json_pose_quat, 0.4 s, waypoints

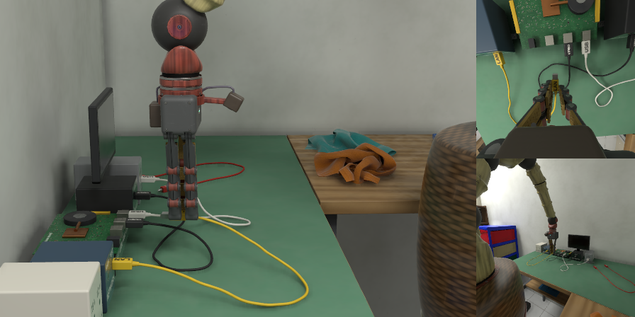R 410 423 88, -1 0 -100, 65 -76 -1, 13. Base. Camera -336 1111 432, 65 -71 -26, -74 -68 0
{"arm": {"position": [0.410, 0.423, 0.088], "rotation": [0.001, -0.938, -0.345, 0.005], "gripper": 0.013}, "base": [0.000, 0.000, 0.000]}

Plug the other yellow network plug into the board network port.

{"arm": {"position": [0.441, 0.454, 0.065], "rotation": [0.003, -0.921, -0.388, 0.001], "gripper": 0.000}}
